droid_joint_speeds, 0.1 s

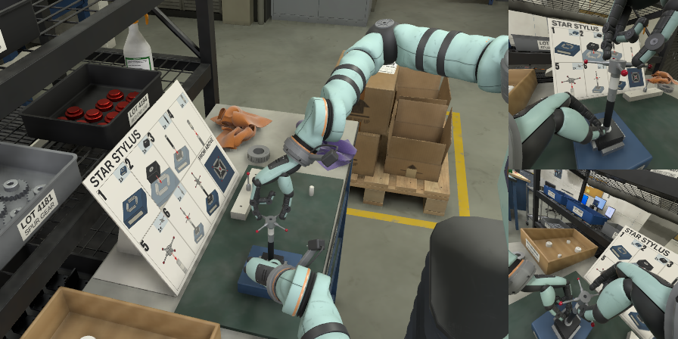R joints 76 50 -78 114 65 -58 98, 458 -18 1039, -9 34 -94, 95 30 2, 19, tips 12 18 104, 13 61 105, 5 37 62. L joints 33 37 -54 105 32 -42 101, 455 6 928, 1 -75 -67, -100 -1 0, 0, tips 15 -32 105, 14 -46 105, 5 -37 61. Torso joints 340. Base. Camera 284 649 1649, 24 -77 -59, -96 -28 -2

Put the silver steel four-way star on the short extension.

[0.13, 0.09, 0.04, 0.04, 0.21, -0.03, -0.06, 0.77, 0.000, 0.000, 0.000, 0.000, 0.000, 0.000, 0.000, 0.000, 0.000, 0.00, 0.00, 0.00, 0.00, 0.00, 0.00, 0.00, 1.00, 0.000, 0.000, 0.000, 0.000, 0.000, 0.000, 0.000, 0.000, 0.000, 0.000, 0.000, 0.000, 0.00]
